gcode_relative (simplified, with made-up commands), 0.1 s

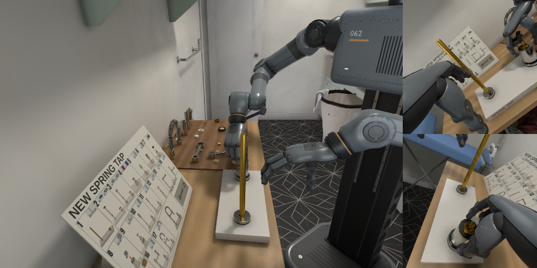R 483 -201 102, -9 16 -98, 88 48 -1, 36, tips 17 10 123, 27 82 125, 6 44 75, -13 40 66. L 540 46 185, 19 -18 -97, -68 69 -26, 96, tips 17 13 122, 29 -106 123, 6 -107 125, -18 -107 121. Base. Camera 983 374 570, -46 -78 -42, -85 53 -6

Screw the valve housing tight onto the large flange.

T1 G91 G1 X0.5 Y0.9 Z0.0 A-0.1 B0.1 C10.3 S36.5
